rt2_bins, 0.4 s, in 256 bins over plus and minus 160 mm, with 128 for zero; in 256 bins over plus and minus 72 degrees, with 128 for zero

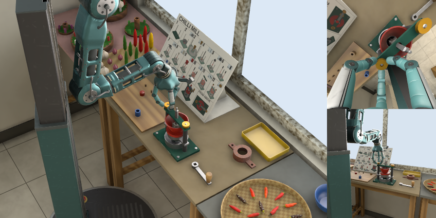R 315 89 167, 3 -9 -100, -78 -63 3, 26, tips 0 -21 152, 19 11 152, -18 11 152. Base. Camera 38 -1448 1590, 12 72 -68, 99 -17 0

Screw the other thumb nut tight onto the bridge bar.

0 128 128 128 127 134 186 204 128 127 128 129 129 128 127 129 128 128 128 128
